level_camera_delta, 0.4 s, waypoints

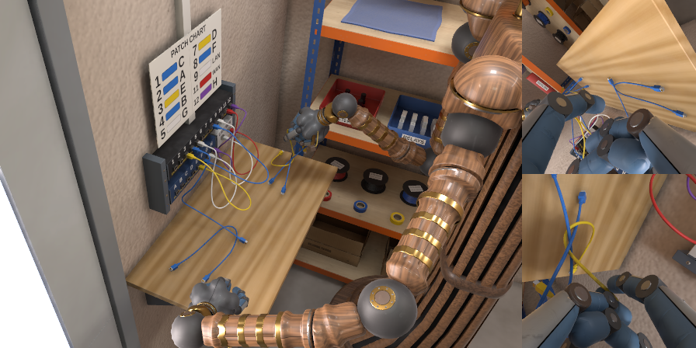R 162 1063 1410, -55 76 35, -46 -62 63, 0, tips 0 20 148, 9 1 179, 0 -24 105, -11 1 179. L -32 1097 765, 25 57 78, -18 82 -54, 0, tips 0 -21 146, 20 0 179, 0 24 104, -20 -1 179. Base. Camera 1254, 3 66 75, 100 -5 0

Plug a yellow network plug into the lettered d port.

R501457488511485509500t500506491i497499498m500499506r501501500 Lt500495495i500500500m500501506r500500500 B500500500
